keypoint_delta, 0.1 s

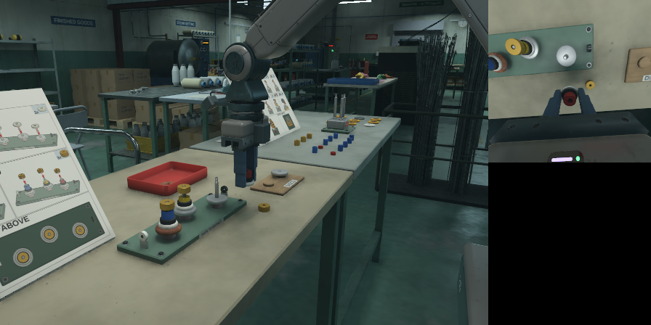R 4 239 728, 0 100 0, 47 0 88, 33. Base. Camera 326, 0 27 96, 100 0 0

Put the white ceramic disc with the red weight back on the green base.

R466483518515499528484499471 B500500500
